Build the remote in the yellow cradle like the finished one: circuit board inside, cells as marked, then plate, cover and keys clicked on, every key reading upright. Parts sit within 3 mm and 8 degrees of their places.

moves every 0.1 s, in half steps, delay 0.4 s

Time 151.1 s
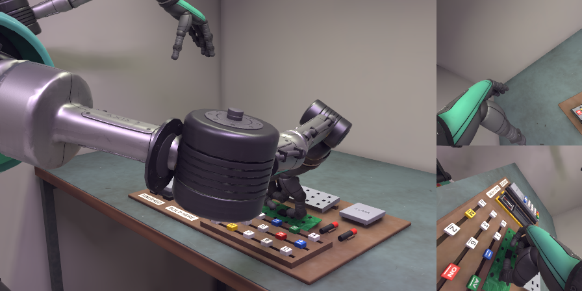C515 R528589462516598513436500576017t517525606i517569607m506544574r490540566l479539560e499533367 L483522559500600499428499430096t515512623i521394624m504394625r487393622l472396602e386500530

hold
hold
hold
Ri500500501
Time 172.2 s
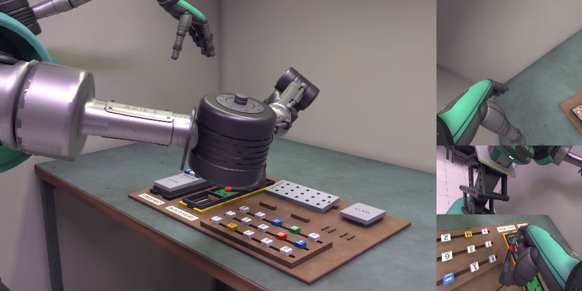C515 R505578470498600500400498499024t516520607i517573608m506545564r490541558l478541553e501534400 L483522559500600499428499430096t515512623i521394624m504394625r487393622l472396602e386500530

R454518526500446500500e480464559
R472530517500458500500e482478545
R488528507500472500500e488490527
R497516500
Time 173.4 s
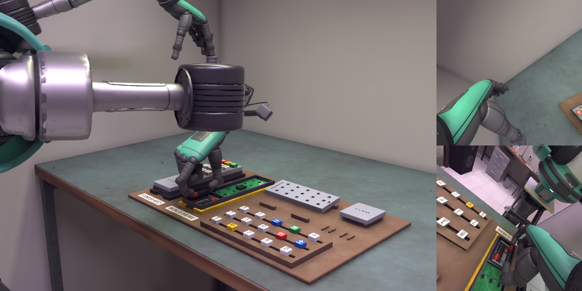C515 R490584480498600498426498432024t516520607i517573608m506545564r490541558l478541553e495525420 L483522559500600499428499430096t515512623i521394624m504394625r487393622l472396602e386501530

R499510498
R500510500
R500508500
R499498498
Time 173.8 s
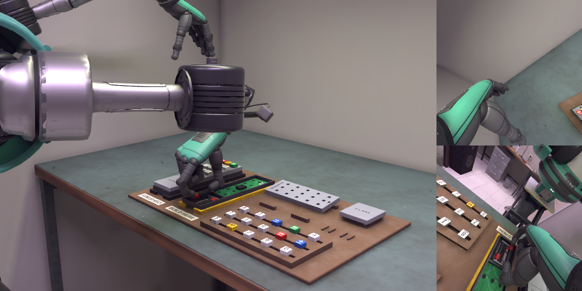C515 R490585480498600498426497433024t516520607i517573608m506545564r490541558l478541553e496526420 L483522559500600499428499430096t515512623i521394624m504394625r487393622l472396602e386501530

hold
hold
hold
hold
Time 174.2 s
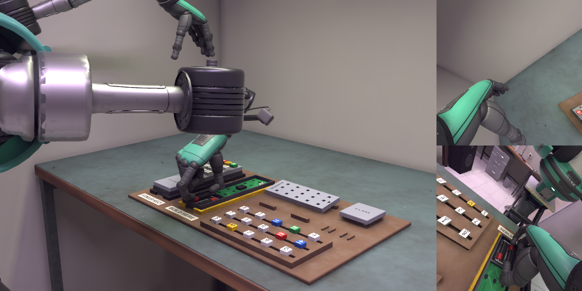C515 R490587480499600499426498433024t516520606i517573608m506545564r490541558l478541553e495526420 L483522559500600499428499430096t515512623i521394624m504394625r487393622l472396602e386501530

hold
hold
Rt500504499i501494497r500501499
R500498500t500502500i500497499r500501500
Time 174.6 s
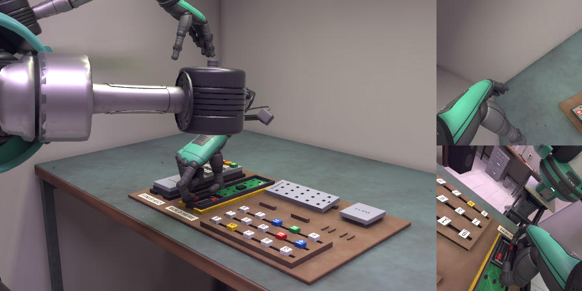C515 R490586479498600498426498433024t516520607i517573608m506545564r490541558l478541553e496526420 L483522559500600499428499430096t515512623i521394624m504394625r487393622l472396602e386501530

Rt500499500i500500501r500499500
R500496500i500501501r500499500
R500492500t500498500i500503500
R500478500t499496500i499505499m500500502r500500502l500499501
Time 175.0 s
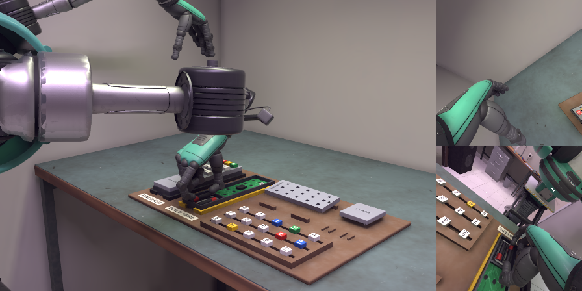C515 R490586479498600498426497433024t516520607i517573608m506545564r490542558l478541552e496526420 L483522559500600499428499430096t515512623i521394624m504394625r487393622l472396602e386501530

R500464500m500499505r500498503l501498503e503474498
R498452501m500500506r500499506l500499502e503462500
R500452500t500499500m500500506l500500502e502466499
R499470498m500500505l500500502
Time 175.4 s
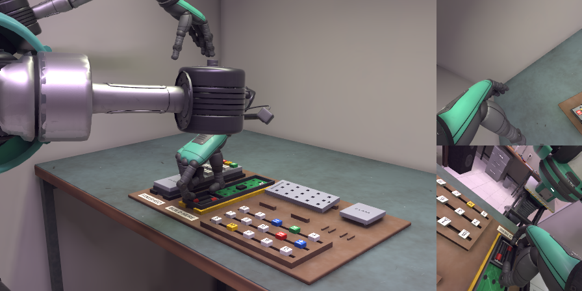C515 R490585479498600498426497433026t516519607i517575609m506545564r490541558l478541552e496526420 L483522559500600499428499430096t515512623i521394624m504394625r487393622l472396602e386501530

R499488498m500499504r500500502
Rr500500502l500500502
Rm500500501l500500502
R500500500
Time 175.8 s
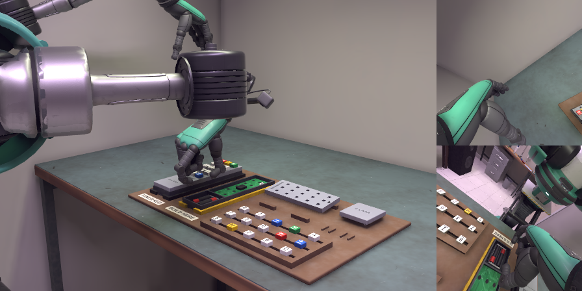C515 R490576480498600498426498433030t516516607i516578608m506544571r490540563l478540555e496520419 L483522559500600499428499430096t515512623i521394624m504394625r487393622l472396602e386500530

Rt501498504i500503505m500500504
Rt502492512i502512514m499505523
Rt502482516i502522516m498525543
Rt499476512i504523510m498549544l501500501
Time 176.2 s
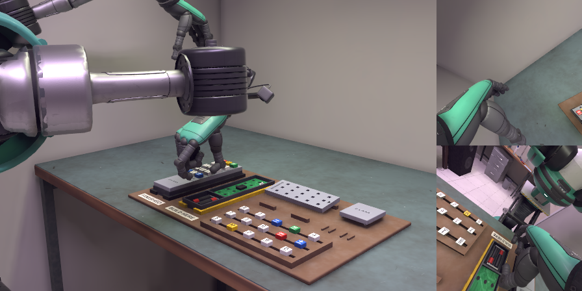C515 R490576480498600498426498433030t516516607i516578608m506543574r490540565l478540558e496520419 L483522559500600499428499430096t515512623i521394624m504394625r487393622l472396602e386500530

Rt501481505i506511503m498556528
Rt498490500i506505500m503538509
Rt498496499m502520501l500499501
hold
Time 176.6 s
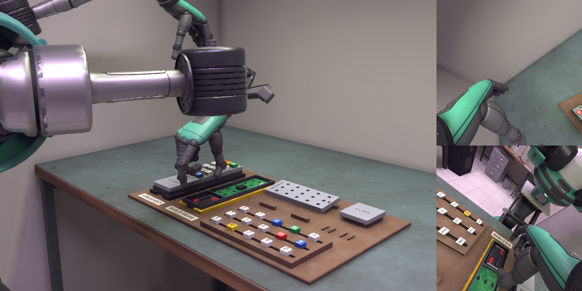C515 R490576480498600498426497433069t517499623i518601625m504564616r490540566l478540558e496520420 L483522559500600499428499430096t515512623i521394624m504394625r487393622l472396602e386500530

hold
R511498501500512500500t500503501i500494501m500496500
R524498501500528500500t500508501i500488501m500489500
R535498503498544501500t500511501i500486501m500488500
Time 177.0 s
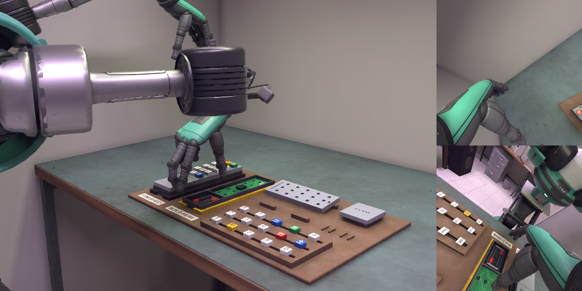C515 R490576480498600498426497433096t515488623i524606624m506605625r490540566l479539560e496520420 L483522559500600499428499430096t515512623i521394624m504394625r487393622l472396602e386500530

R541498503498556501500t500512501i500489500m500488500
R541498503500562503500t500511500i500496500m500495500
R540498502501562502500t500505500i500497500m501495500e516500465
R537498501501562502500t500504500e516498459
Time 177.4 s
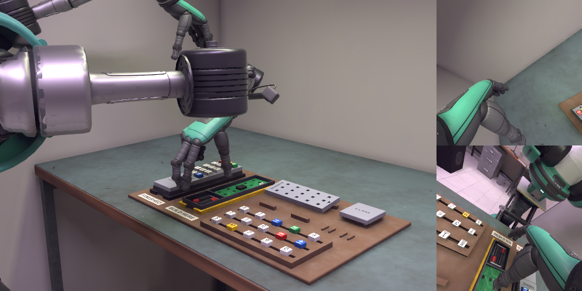C515 R494576480498600498415497447085t515495624i524594626m506596625r490540566l478539560e497521418 L483522559500600499428499430096t515512623i521394624m504394625r487393622l472396602e386500530

R535498503501562502500t500510500i500494500m500493499r500501499l500500499e516500456
R532500502501562502500t500501500i500499500m500499500r500501500l501500500e516504452
R534500501501562502500t500511500i500495500m500494500r500501499l501500499e515502448
R531498501501562502500t500496500i500502500m500502501r500500501l501500500e513500446
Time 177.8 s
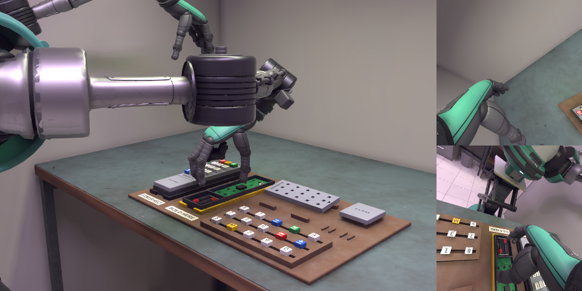C515 R503575481496600500401496489070t515504625i524589626m507589625r490540566l478539560e500521411 L483522559500600499428499430096t515512623i521394624m504394625r487393622l472396602e386500530

R531500501501562502500m500502500e511500443
R530498502501562502500e508500443
R530498502501562502500e506498439
R528498500503560500500e505496442
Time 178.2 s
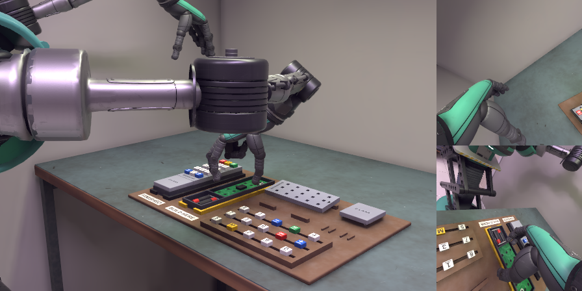C515 R509576481495600502406494533057t515512625i524585626m506584625r490541565l479539559e502522401 L483522559500600499428499430096t515512623i521394624m504394625r487393622l472396602e386501530

R528500500503560500500e502494445
R530498502504562502500e500492449
R530498502503562500500
R528500500503562500500
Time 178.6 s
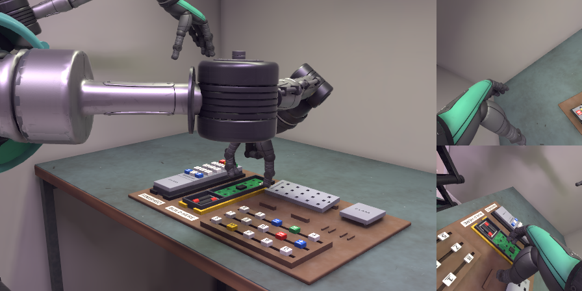C515 R516576481496600505429493570066t515506625i524587626m506588625r490540566l479539559e504521389 L483522559500600499428499430096t515512623i521394624m504394625r487393622l472396602e386501530

R530498502503562500500
R530498502503562500500
R530498502503562500500
R530498502503562500500e497472487
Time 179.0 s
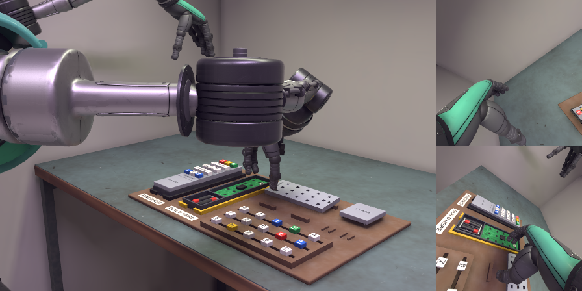C515 R522576482498600508467491594067t515506625i524587626m506588625r490540566l479539559e503519379 L483522559500600499428499430096t515512623i521394624m504394625r487393622l472396602e386501530

R531498504503562500500
R534500504502564499500
R535502506502564499500
R537506504502564499500
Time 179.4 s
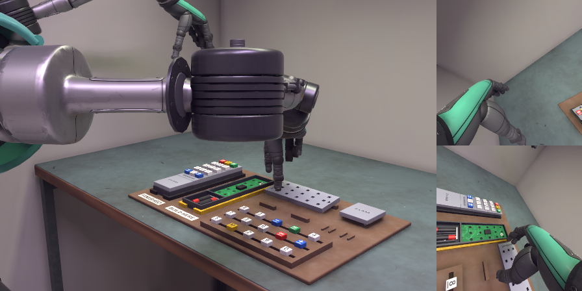C515 R529575482502599510510489599067t515506625i524587626m506588625r490540566l479539559e503516374 L483522559500600499428499430096t515512623i521394624m504394625r487393622l472396602e386501530

R537512504502560499500
R527520502502552499500
R516522500500540497500
R506516501500522497500
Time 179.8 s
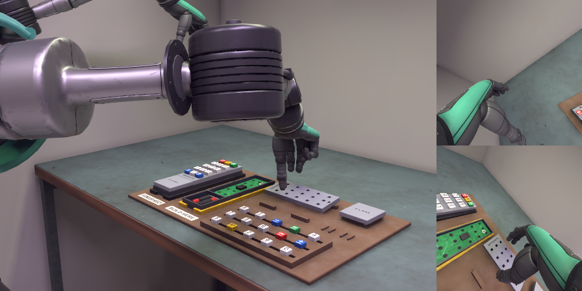C515 R536576483507599510552488585067t515506625i524587626m506588625r490540566l479539559e503512377 L483522559500600499428499430096t515512623i521394624m504394625r487393622l472396602e386501530

hold
hold
hold
hold
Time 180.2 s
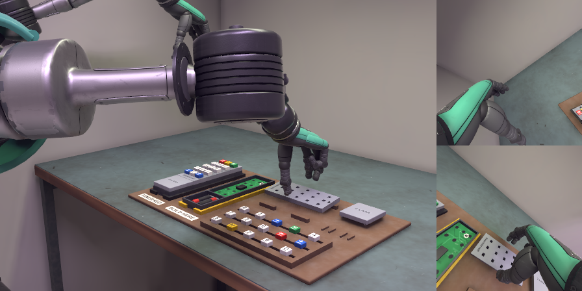C515 R540580484511599508573486567067t515506625i524587626m506588625r490540566l479539559e503514381 L483522559500600499428499430096t515512623i521394624m504394625r487393622l472396602e386501530

hold
R499502498
R499502498498500501500
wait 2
R497508500
R496518498e500500500
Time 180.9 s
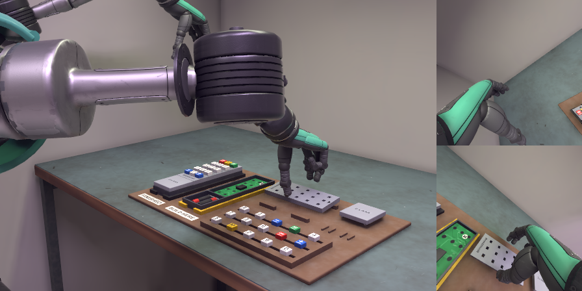C515 R540580483511599508573486566067t515506625i524587626m506588625r490540566l479539559e503514381 L483522559500600499428499430096t515512623i521394624m504394625r487393622l472396602e386501530

R498522497e500502500
R500516500e500502503
R501510502
R500506500
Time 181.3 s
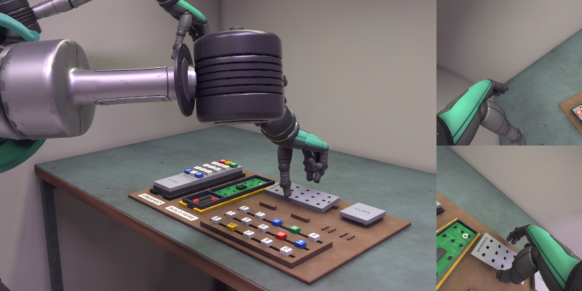C515 R540581483511599508574487566067t515506625i524587626m506588625r490540566l479539559e503515382 L483522559500600499428499430096t515512623i521394624m504394625r487393622l472396602e386501530

hold
hold
hold
Rt500504500i500496500m500495500
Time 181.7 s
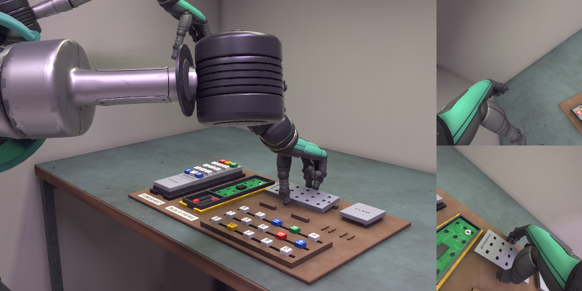C515 R540584483511599508574487566067t515506625i524587626m506588625r490540566l479539559e503515382 L483522559500600499428499430096t515512623i521394624m504394625r487393622l472396602e386500530

hold
Ri500496500m500495500
R502502499502500499500t500504500i500496500m500495500
Rt500504500i500496500m500495500
Rt500500499i500495500m500495500
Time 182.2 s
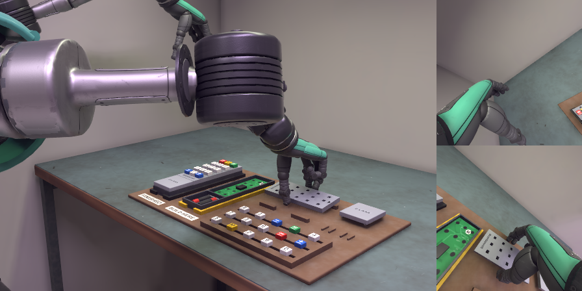C515 R540584483511599507574487567063t515507625i523585626m506585625r490540566l479539559e503515382 L483522559500600499428499430096t515512623i521394624m504394625r487393622l472396602e386500530

Rt500499500i500495500m500495500
Ri500495500m500495500
R500502500i500494500m500501500
Rt500503500i500499500m500499500
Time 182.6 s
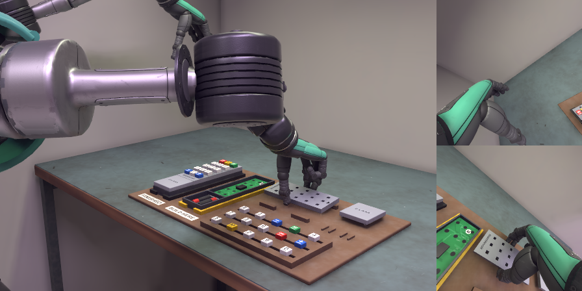C515 R540584483511599508573487566057t515507624i523580626m506579625r490540566l479539559e503515382 L483522559500600499428499430096t515512623i521394624m504394625r487393622l472396602e386500530

Rt500508500i500498499m500498499r500500499
Rt500513500i500496499m500494499r500500497l500500498
Rt501514500i500494499
Rr500500497l501500497
R501492502t501514499i499494499m500494498r500500497
R501470502l501501497
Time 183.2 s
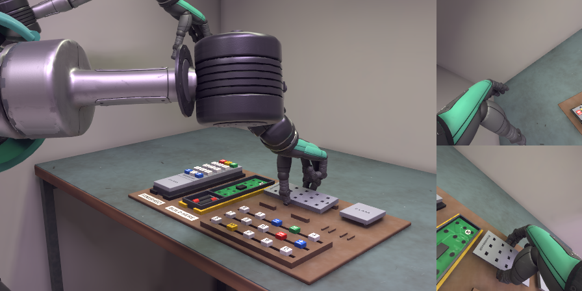C515 R540584483511599508574487566055t515507624i524577625m506577625r490540565l479539559e503515382 L483522559500600499428499430096t515512623i521394624m504394625r487393622l472396602e386500530

R498454501500492500500r500500497
R491454502500480500500
R479466506498464501500m499494499r500501497l500500498
R467476513497450502500
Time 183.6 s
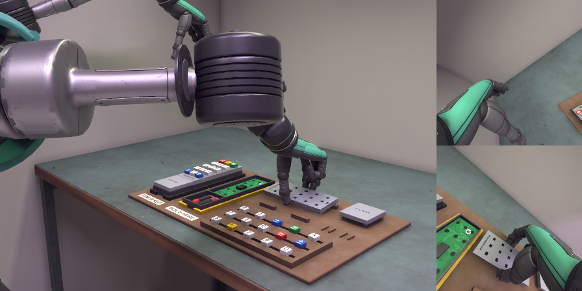C515 R540584483511599508574487566053t515508624i524576625m507576625r490540562l480539556e503515382 L483522559500600499428499430096t515512623i521394624m504394625r487393622l472396602e386500530

R458486518495442504500
R455494520495440504500m500494499r499501498l500501498e501494507
R454498519496438501500
R458498518496438501500
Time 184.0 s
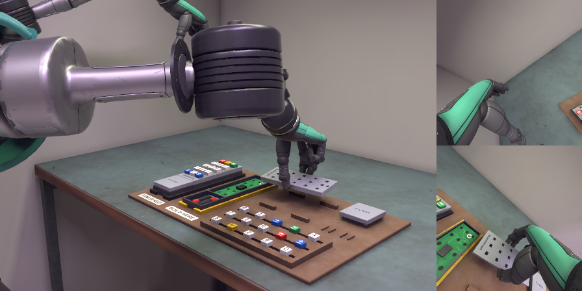C515 R537575484509599509560488579053t515508624i523577625m506576625r490540559l479540553e503512379 L483522559500600499428499430096t515512623i521394624m504394625r487393622l472396602e386500530

R460498517496436501500r500501499l500501499
R458500515496436501500
R457500516494436499500
R455500518494438499500
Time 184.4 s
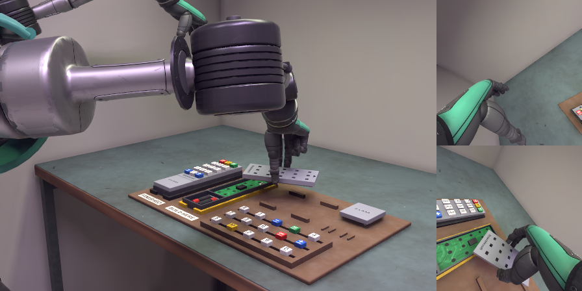C515 R528574488504600507522492597053t515508624i523577625m506577625r490541557l479541551e503513381 L483522559500600499428499430096t515512623i521394624m504394625r487393622l472396602e386501530

R454504519494438499500e497512554
R454512519496438498500e496512562
R462518517498444497500
R476532509496456498500
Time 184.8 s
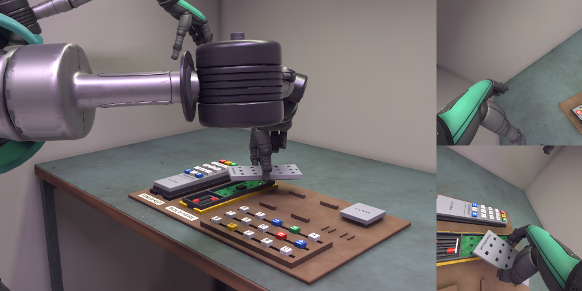C515 R519574492501600504477496597053t515508624i523577625m506577625r490542556l478541551e504518389 L483522559500600499428499430096t515512623i521394624m504394625r487393622l472396602e386501530

R491526505499472498500
hold
R499502498500496500500
hold
